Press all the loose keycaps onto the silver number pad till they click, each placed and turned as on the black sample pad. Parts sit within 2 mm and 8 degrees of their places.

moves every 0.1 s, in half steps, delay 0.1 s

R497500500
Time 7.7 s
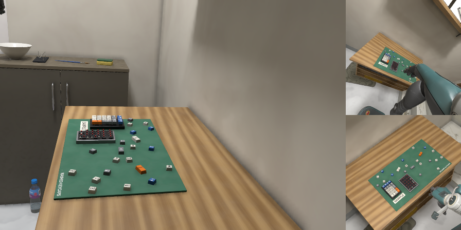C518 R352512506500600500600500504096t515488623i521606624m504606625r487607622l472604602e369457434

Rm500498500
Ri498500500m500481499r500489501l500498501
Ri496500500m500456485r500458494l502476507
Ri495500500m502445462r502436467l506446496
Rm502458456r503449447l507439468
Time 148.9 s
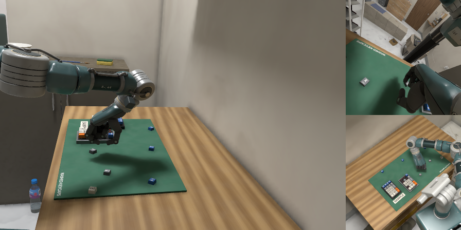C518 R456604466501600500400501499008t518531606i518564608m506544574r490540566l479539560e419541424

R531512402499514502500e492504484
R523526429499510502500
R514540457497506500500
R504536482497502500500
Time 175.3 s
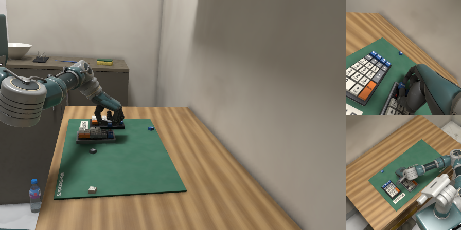C518 R451606515499600502597500525005t518532607i518560608m506545564r490541558l479541552e416558425

R499512502
R499514502
R499514502498502499500
hold
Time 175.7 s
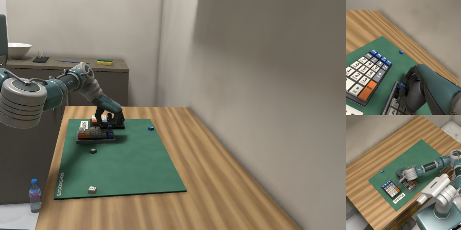C518 R452608515499600501597501524005t518532607i518560608m506545564r490541558l479541552e416559425

R498504503500500500500
hold
hold
Rt500503499i501496498r499501500
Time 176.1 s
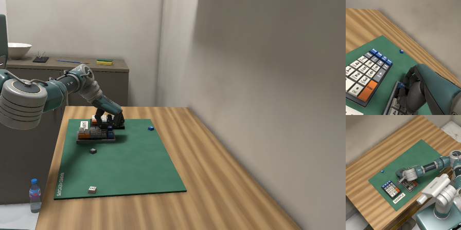C518 R452609515499600501597501524005t518532607i518560608m506545564r490541558l479541552e416560426

Rt500501499i500498499r500501500
Rt500499500i500501500r500499500
R496494502r500499500
R496488502t500497500i500502500
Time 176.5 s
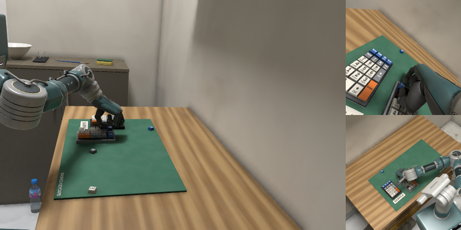C518 R452609515499600501597501524005t518532607i518560608m506545564r490541558l479541552e416560426

R493484499499500502500t500498500i499504500m500499502r500500502l500499502
R481488492498500509500t500499500m500499506
R472494490496500515500m500500506r500501504l500498505
R478498493m500500506r500500504
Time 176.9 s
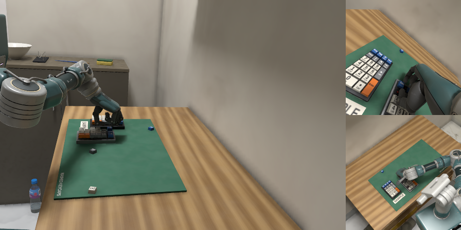C518 R450607515496600501597504524009t518530607i518563608m506544566r490541559l479540554e416559425

R491498498499500504500m500500505r500500504l500499504
hold
R499500502i500499499r500500502l501500502
R498502503
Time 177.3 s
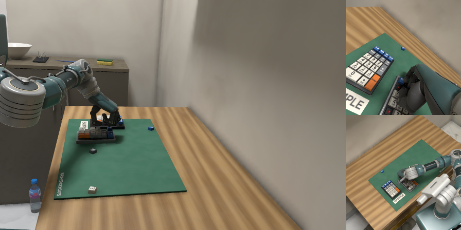C518 R447607513491600500597509524009t518530607i517564608m507543574r490541564l478539558e416558425

R498514503r500499502
R499524502e497506498
R499520502
Ri500501502
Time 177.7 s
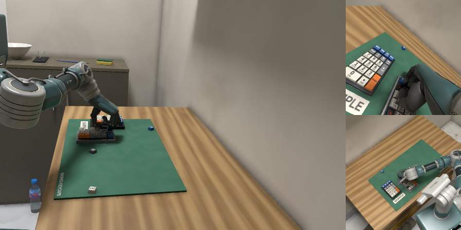C518 R447609514492600500597508524008t518530607i518563606m507543574r490540566l479539559e416559425

hold
Ri499502503
R494508501i499502504
R494496501i499503504
R496484502i499503504
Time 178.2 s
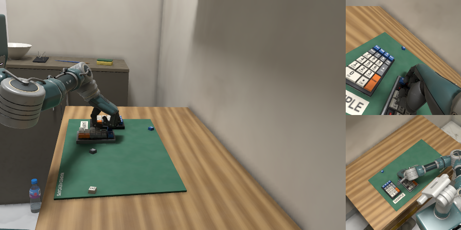C518 R447609514492600500597508524008t518530607i518562607m507543574r490540566l479539559e416559425

R513476510499492502500
R533472523501484498500i500500499
R564482541502472497500
R590494557502460494500i501499498e525484540
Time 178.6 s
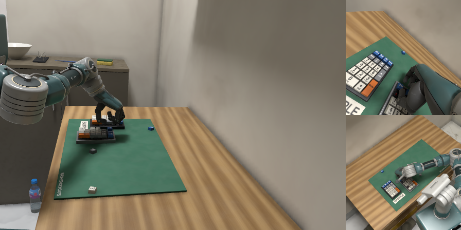C518 R452604517492600500595508531009t518530607i517564609m507543574r490540566l479539559e417557426

R606498566502454494500i500499499
R607500567505452494500
R604504565505454494500
R595510557505458491500
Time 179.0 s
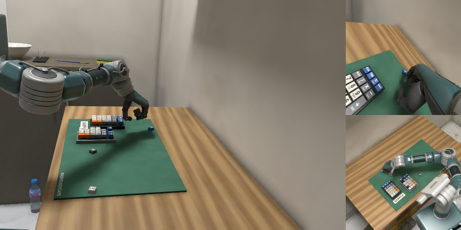C518 R475605530495600500579504561009t518530607i518564608m507543574r490540566l479539559e423554437

R569526545503470492500
R542540528502482494500
R517538514
R505526504501498498500
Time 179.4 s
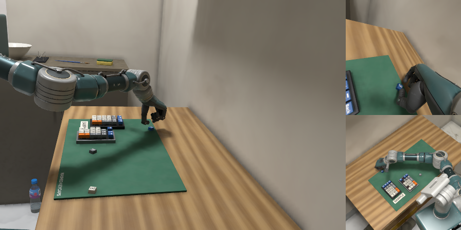C518 R488611538498600501566501575009t518530607i518564608m507543574r490540566l479539559e426556451

R499518502
R498514503
R498510503
hold
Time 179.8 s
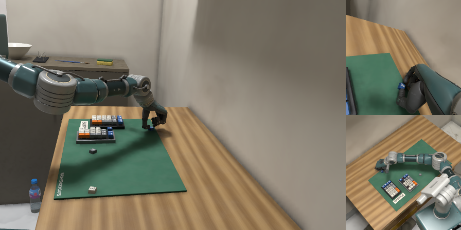C518 R489614538499600501566500575009t518530607i518564608m507543574r490540566l479539559e426559452

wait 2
Rt500505500i501495500
hold
Ri501495500
Rt500499500i500499500
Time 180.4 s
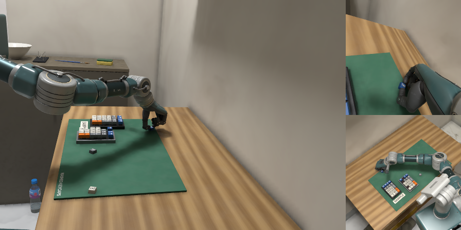C518 R489615538499600501566500575004t518533607i518561608m507543574r490540566l479539559e426559452

Rt500501498i500497498m500500499r500500499l500500499
Rt500502497i500496497m500500497r500500497l500500497
R496492502
R496480502t500504498i501496498m500500497r500500497e504486498
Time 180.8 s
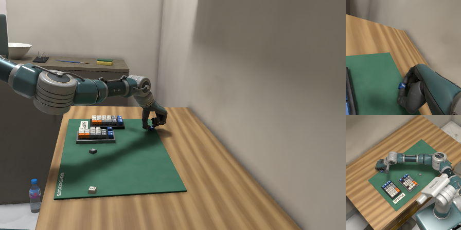C518 R489615538499600501566500575005t518532607i518560608m507543573r490540566l479539559e426559452

R491472495500502500500m500500497r500500497l501501497e504482488
R477472484500510500500m500500497
R454474468500520500500m500500497r500500497
R429478448500534500500m500500497l500501498
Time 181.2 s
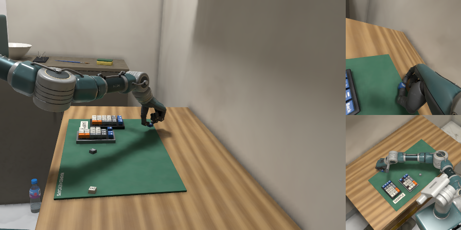C518 R487610537499600501568500573004t518533606i518560608m507544569r491540561l479540555e426556449

R411482435500542500500
R404484429499546502500m500501498r499501498
R405486430499546502500
R409488435499544502500e469502442
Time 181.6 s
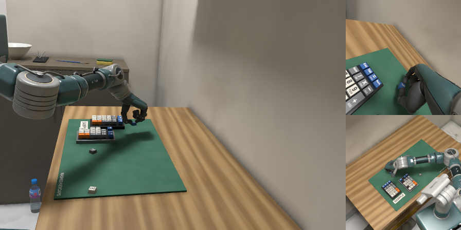C518 R469606524499600502586500551004t518533606i518560608m507544566r490540559l479541553e420556431

R424498447499536502500
R447508463499524502500m500500499r500502499l500501499
R472514480498512503500
R488508493
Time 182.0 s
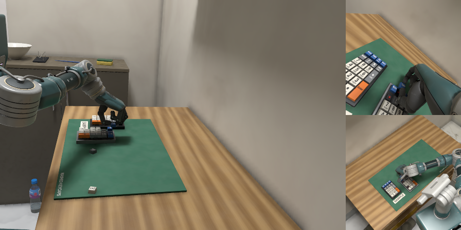C518 R454605512500600502596500528005t518533606i518560608m507545565r490541558l479541553e414558422

R496502502497502500500
hold
hold
R497506500500504500500
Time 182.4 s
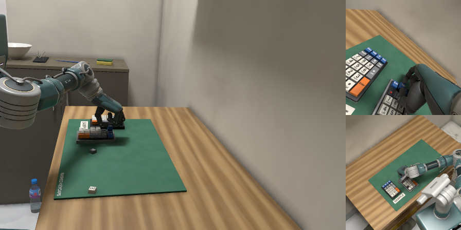C518 R453606511499600501597501525005t518533606i518560608m507545564r490542557l478542552e414558422

R497512500500506500500
R499512502500504500500
R499510502500502500500
hold
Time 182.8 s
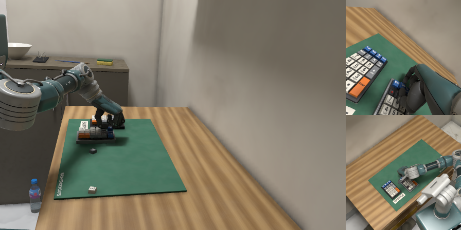C518 R453608511499600501597501522005t518533606i518560608m507545564r490542557l478542552e414559422

hold
hold
hold
R499500502t500502499i500496499
Rt500501500i500499500
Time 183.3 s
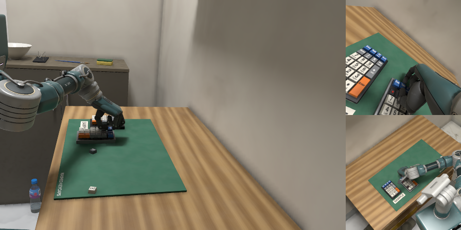C518 R453609511499600501598501522005t518533606i518560608m507545564r490542557l478542552e414560422

R498498503t500499500i500501500
R498494503t500498500i500502500
R496490502t500497501i500503500
R493486499499500502500t500499500m500499504r500500502l500498502
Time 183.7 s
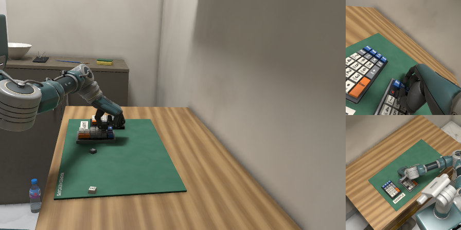C518 R453608511499600501598501522007t518531606i518561608m507545564r490542557l478542552e414560422

R481490492498500509500m500500506r500500504l500499503
R470496489496500515500m500500506r500500504l501497504
R478500493497500513500m500500506r500498506l501499505
Rr500498504
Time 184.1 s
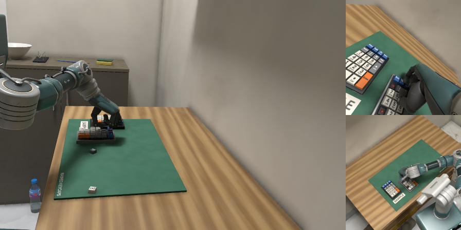C518 R448607509492600500597508522008t518531606i518563608m507544570r490542561l479539555e414558421

Rr500498503l500500503
R498498503r500500502
R496500502
R498514503r500500501
R499526502e497506498
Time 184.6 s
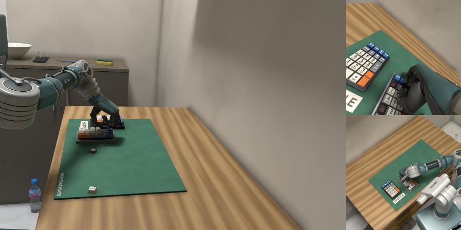C518 R448607509491600500597509522008t518531606i518563608m507544574r490540566l479539559e414558421

R499520502
Ri499502502
hold
Ri499503503
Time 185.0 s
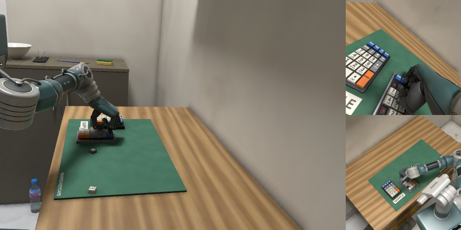C518 R448609509492600500597508522007t518531606i519561606m507544574r490540566l479539559e414559421

Ri499504503
R494498501i499504504
R495484496499502502500i498505504
R499474482497510500500
R503472461497524500500i500501500
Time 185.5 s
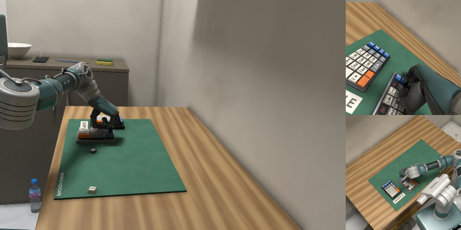C518 R448608509491600500597509521009t518531606i517565609m507544574r490540566l479539559e414558421

R506482428497544500500i500498499
R508494399497562500500i501498498e471490456
R510500381496572499500e465490451
R511500376494576498500i500499499e465492457
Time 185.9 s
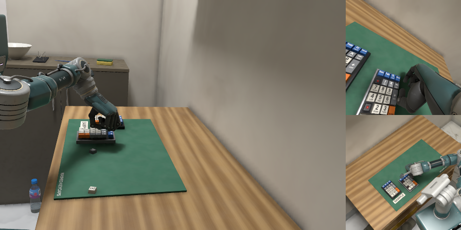C518 R450604494491600501599509491009t518531606i517564609m507544574r490540566l479539559e410556415

R511500376494578498500e465494460
R511500376494578498500
R511500376494576498500
R511498376494576498500
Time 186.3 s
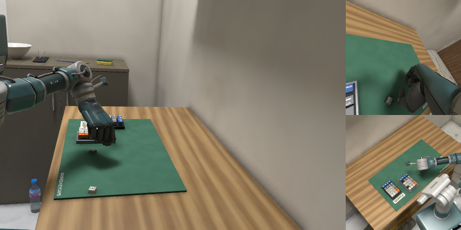C518 R453604468493600502579507439008t518531606i518564608m507544574r490540566l479539559e402555406

R511500376495576496500e471492475
R513500378495576496500e475490477
R511504383495574496500e480496484
R508512394495566496500e483498486
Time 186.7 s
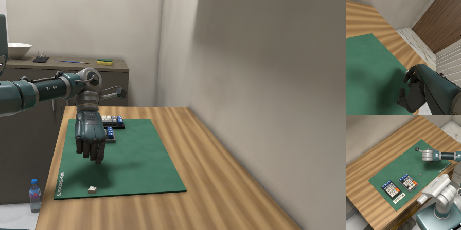C518 R456604441497600502535503406008t518531606i518564608m507544574r490540566l479539559e396553400

R505528423495548496500
R503538451497530498500
R501536480497514498500
R501524496
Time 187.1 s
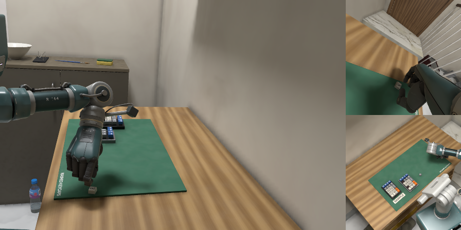C518 R458610423499600501498501400008t518531606i518564608m507544574r490540566l479539559e393554398

R500516503
R499512502
hold
R498502503
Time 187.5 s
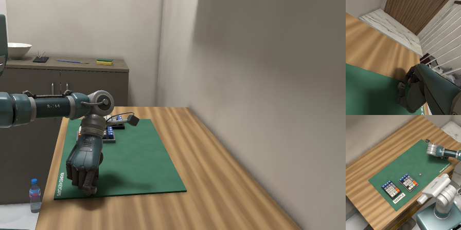C518 R458614422500600500496500400008t518531606i518564608m507544574r490540566l479539559e393556399

hold
hold
R499498502
R499496502501500498500
hold
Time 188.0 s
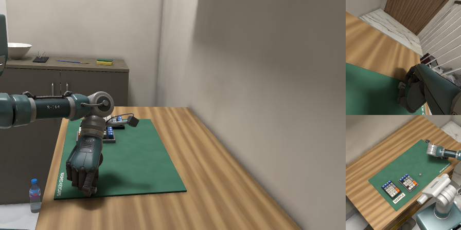C518 R458615422500600500496500400008t518531606i518564608m507544574r490540566l479539559e393556399

R499498502
hold
hold
Rt500504500i501495500
hold
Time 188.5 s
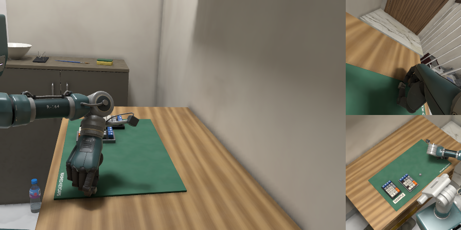C518 R458615422500600500496500400008t518531606i518564608m507544574r490540566l479539559e393556399

Rt500504500i501495500
Rt500499500i500499500
Rt500501498i500497498r500500499l500500499
Rt500502498i500496498m500500497r500500497l501500497
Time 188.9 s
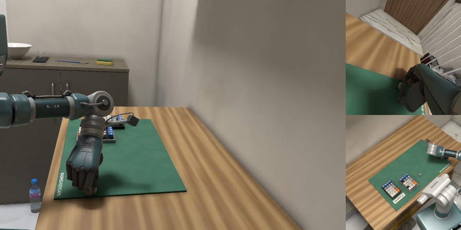C518 R458615422500600500496500400004t518533607i518560608m507544574r490540566l479539559e393556399

R498492503
R498480503t501504498m500500497r500500497
R495474509500492500500i501496498m500500497r500500497l500500497
R492474519500480500500t500504498m500500497
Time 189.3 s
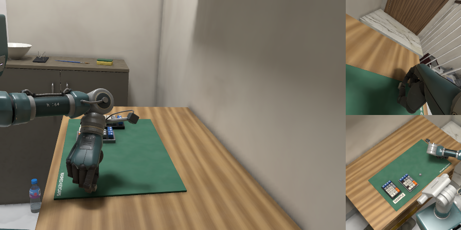C518 R458612423501600500497500400004t518533606i518560608m507544570r490540563l479539556e393556399

R486478540498456499500m500500497r500500497
R480484563497430500500m500500497r500501497l500501498
R477490581499412502500
R474492587500406500500m500501498e475482480
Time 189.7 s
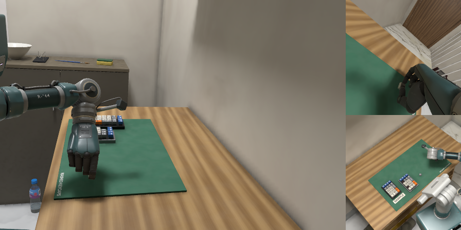C518 R455608433500600500535500406004t518533606i518560608m507544566r490540559l479540553e390554396

R473494588500402500500m500501498r499501499l500501499e472478478
R475494590502402501500
R475494590502402501500
R473492591502402501500
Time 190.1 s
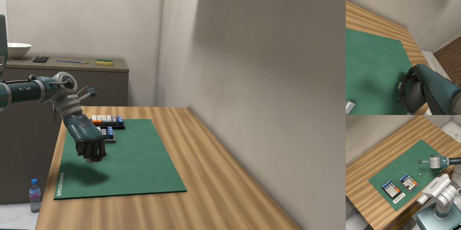C518 R450607451499600500588501453005t518533606i518560608m507545564r490541558l478541552e386550392

R472492590502402501500
R475492590502402501500
R475494590503402500500e501486498
R475494590503402500500
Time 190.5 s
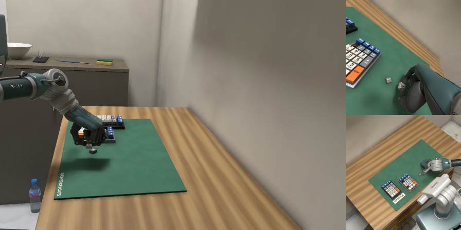C518 R444606470498600499597502523005t518533606i518560608m507545564r490542558l478541552e383549391

R475492590503402500500
R475492590502402501500
R476492591503402502500
R475494593503402502500
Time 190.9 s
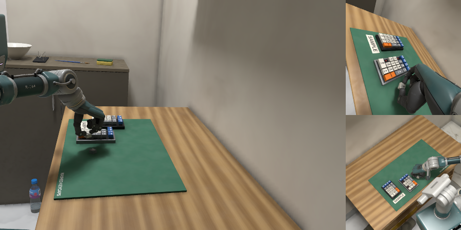C518 R439605489499600499558502582005t518533606i518560608m507545564r490542558l478541552e389548394

R475496590504404501500
R476498585503408500500
R480502571502424501500e563516568
R484510549502448501500e545510553
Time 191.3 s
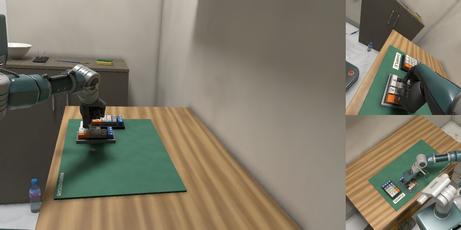C518 R434604507499600500493500600005t518533606i518560608m507545564r490542558l478541552e405550407

R490510525502472501500
R495506509
R498500503500498500500
hold
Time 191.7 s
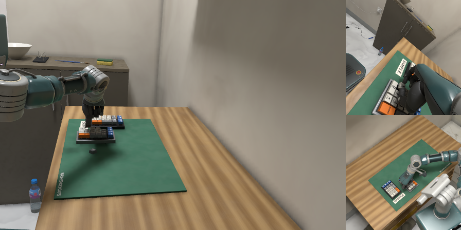C518 R432606511498600500475499597005t518533606i518560608m507545564r490542558l478541552e411552414

hold
R497506500500506500500
R497512500501510498500
R497514500
R500510500
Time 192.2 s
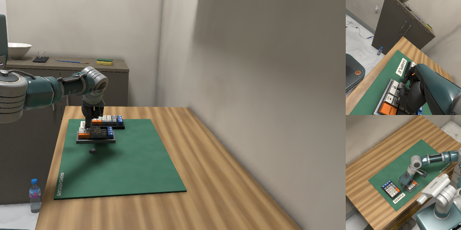C518 R432607511498600501478499598005t518533606i518560608m507545564r490542558l478541552e410552414

R499506502
hold
hold
hold
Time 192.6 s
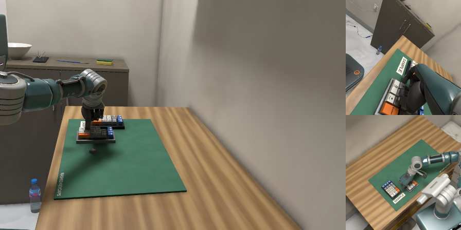C518 R432608511498600501479499598005t518533606i518560608m507545564r490542558l478541552e410553413

R499500502t500502499i500498499
Rt499500500i500499500
Rt500499500i500501500
R499494502t500498500i500502500
R498490499t501497500i500503500
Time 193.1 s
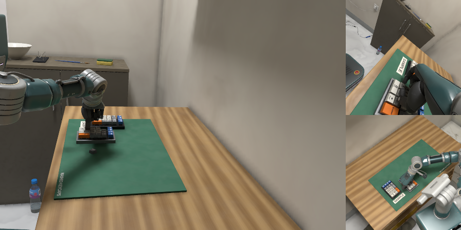C518 R432609511498600501479499598005t517532607i518560608m507545564r490542558l478541552e410553413

R499486494497500500500t500499500m500499504r500499502l500500502
R504490485491500498500m500500506r500499504l501498503
R509496476485500496500m500500506l501499505
R506498482487500497500m499500505l500500503
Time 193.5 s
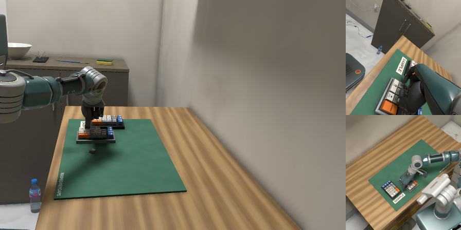C518 R433607509499600498479501598008t517530606i518563608m507544568r490541560l478540554e410552413

Ri499501500m499499504r500500502l500500503
Rr500500502l500499502
Rl501499503
R499502502m500500501r500500502
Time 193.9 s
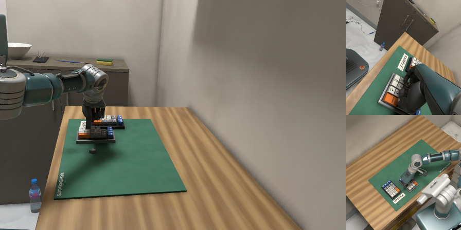C518 R434606507500600493479507598008t517531606i518564608m506544573r490540563l478539558e410550413

R499516502r500500502
R497526500
R496520502
hold
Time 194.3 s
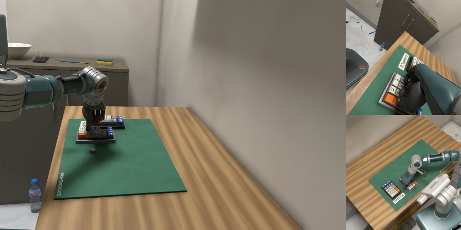C518 R434608507500600493479507598008t517531606i518563607m506543574r490540565l479539560e410551413

hold
hold
R497498498i499502503
R498484496497498500500i499502504
R502474484500488500500
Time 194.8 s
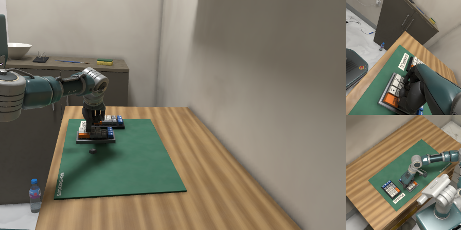C518 R434609507500600493479506598007t517531606i518562606m506543574r490540566l479539560e410551413

R510472467502472501500i500499500
R523484439503448502500i500499498
R533496414505428504500e502496501
R537504405506420505500e508498509
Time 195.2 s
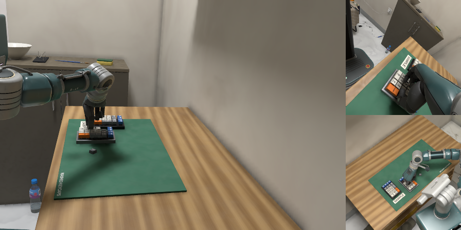C518 R437604499500600494459505591008t517531606i517564609m506543574r490540566l479539560e409550412

R537510409506422505500e513500516
R525528433505440504500
R515540458503462502500
R505538481499482502500
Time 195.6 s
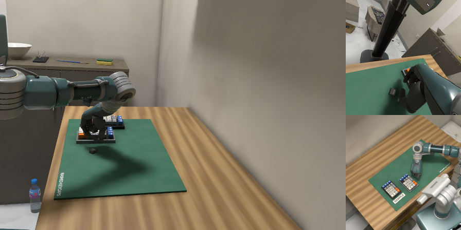C518 R444607481499600500419499559008t517531606i518564608m506543574r490540566l479539560e411550414

R501526496
R499518502
R499514502
R499508502498500499500
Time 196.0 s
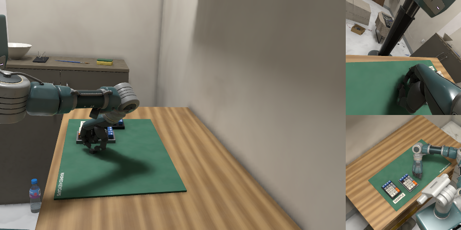C518 R445613479498600500414498552008t517531606i518564608m506543574r490540566l479539560e411553415

hold
hold
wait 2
R497496500
hold
